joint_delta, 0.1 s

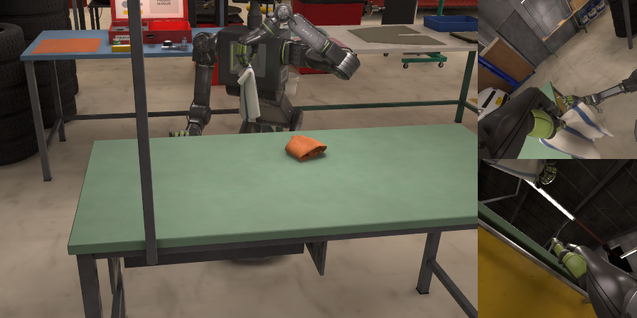R joints 14 -1 -7 63 158 -57 -152, 570 -67 727, 86 51 3, -3 -1 100, 0, tips 65 95 80, 23 81 105, 5 84 111, -13 79 106, -36 112 97. L joints 95 47 -51 117 102 -83 15, 378 95 1034, 7 -11 -99, -49 86 -13, 0, tips 17 -37 125, 22 -52 126, 3 -51 125, -12 -47 121, -28 -49 109. Torso joints 248. Base. Camera 2133 746 1529, -84 -32 -43, -36 93 1

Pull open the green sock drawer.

R509497501488499498498500t500500500i500500500m500500500r500500500l499502498 Lt504460479i497523489m502510494r500500500l500499500 B500500500
